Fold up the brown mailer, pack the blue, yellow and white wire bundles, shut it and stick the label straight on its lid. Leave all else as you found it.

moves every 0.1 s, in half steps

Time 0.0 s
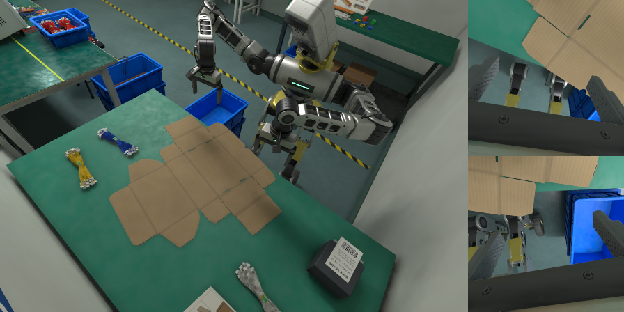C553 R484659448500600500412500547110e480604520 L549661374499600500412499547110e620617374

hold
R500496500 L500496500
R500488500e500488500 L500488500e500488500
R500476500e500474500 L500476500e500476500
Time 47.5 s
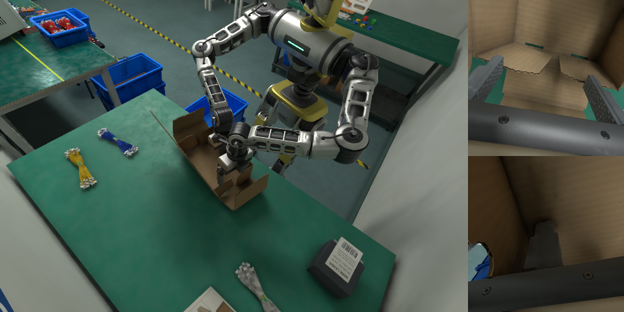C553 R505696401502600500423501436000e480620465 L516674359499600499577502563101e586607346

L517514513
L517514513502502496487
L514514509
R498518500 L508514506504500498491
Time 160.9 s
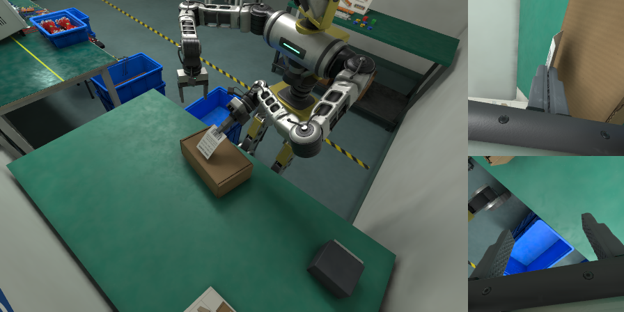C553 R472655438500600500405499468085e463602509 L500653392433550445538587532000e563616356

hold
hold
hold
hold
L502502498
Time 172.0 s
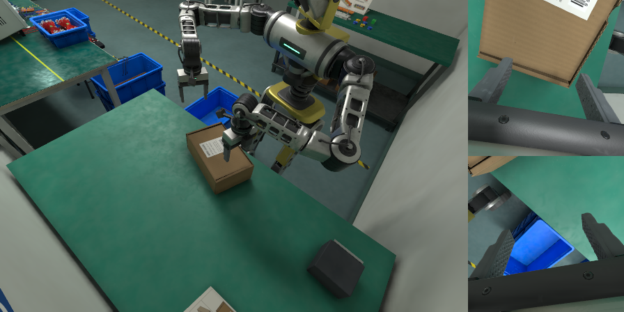C553 R472655438500600500405500468085e463602509 L519660371498600499576502565080e585614343

L564486431500486498500
L564488429500486498500e577480482
L564488429502486498500e579476486
L564486431502486498500
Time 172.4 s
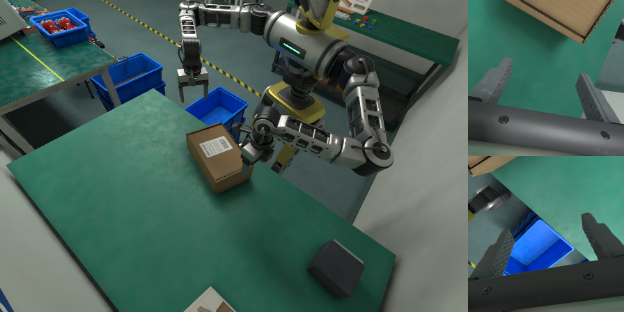C553 R472655438500600500405500468085e463602509 L534657356499600500568500573080e603610339

L557486435500486500500
L536492460500490500500
hold
hold
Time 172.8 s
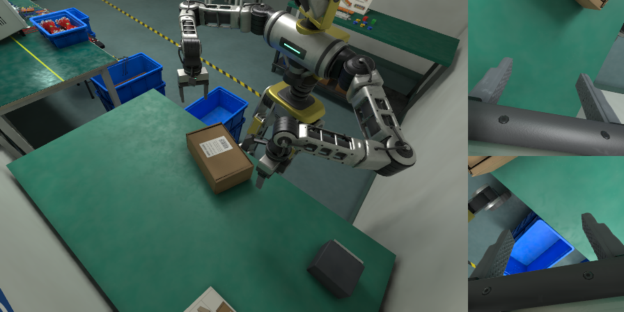C553 R472655438500600500405500468085e463602509 L542655347499600501563500578080e613608339

hold
hold
hold
hold
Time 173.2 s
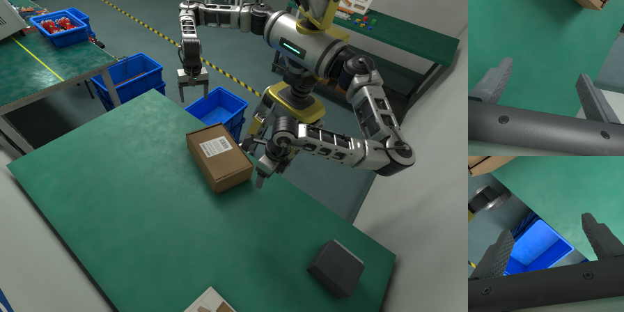C553 R472655438500600500405500468085e463602509 L542655347499600500563500578080e613608339

hold
hold
hold
hold
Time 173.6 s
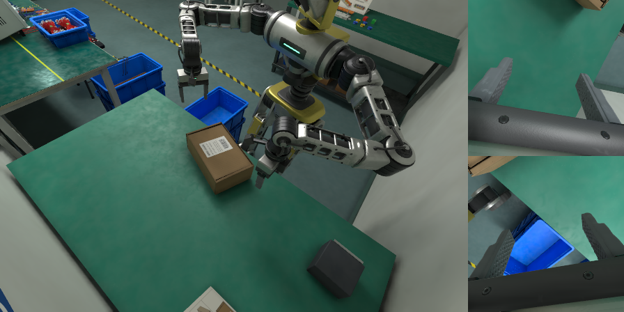C553 R472655438500600500405500468085e463602509 L542655347499600500563500578080e613608339

done
